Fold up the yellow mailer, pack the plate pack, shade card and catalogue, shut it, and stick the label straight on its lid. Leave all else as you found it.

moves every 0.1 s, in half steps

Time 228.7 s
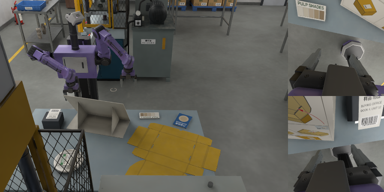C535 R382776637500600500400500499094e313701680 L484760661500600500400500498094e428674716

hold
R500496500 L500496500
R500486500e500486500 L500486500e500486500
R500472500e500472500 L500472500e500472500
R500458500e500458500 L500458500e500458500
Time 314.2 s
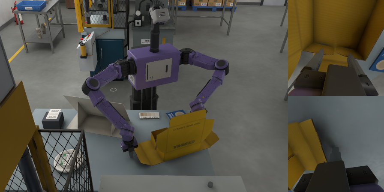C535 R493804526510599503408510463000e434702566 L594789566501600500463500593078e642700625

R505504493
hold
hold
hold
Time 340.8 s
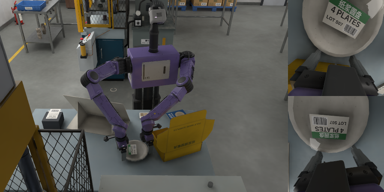C535 R478804530499600500534500406094e433693573 L519804545501600501464499593094e577713593

R508446502 L492446500
R508412502 L494412499e522446493
R509394504 L496394501e527440492
R517390508 L503388505
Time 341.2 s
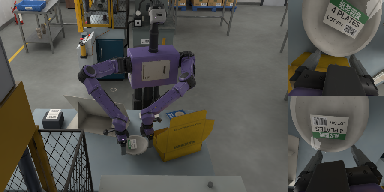C535 R478788530499600499534500406094e428687577 L519788545501600501464500593094e580705592

R529400515 L516398510
R563434529 L549430526
R596466544e541472483 L583464540e603448506
R620488556502496499500e561478469 L607486552e622460515
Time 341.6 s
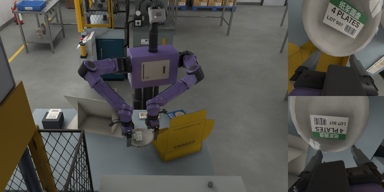C535 R488777535499600499534500406094e430680578 L529777550501600501464500593094e592693592

R628492559e572480466 L616492557e624466523
R629494562e580478466 L616492557e619468535
R625494561e586480469 L612492558e613472542
R625496561e591484472 L612492558501500502500e609476551
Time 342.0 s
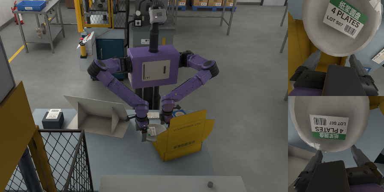C535 R510776545498600499534500406094e444676572 L551776560501600501464500593094e614687597

R625494561501496496500e594488477 L612492558e607480559
R627494561 L614494558e607486569
R626494559501496496500 L613494554e598492573
R619496545 L606494540e586498572
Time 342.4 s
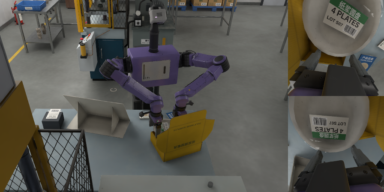C535 R532775554498600499535500406094e462673569 L572775570500600501464499593094e633683609

R606496521 L593494516e566504561
R582496468 L569496463500500500500e534514529
R555498425 L541498421
R529500429 L516498424
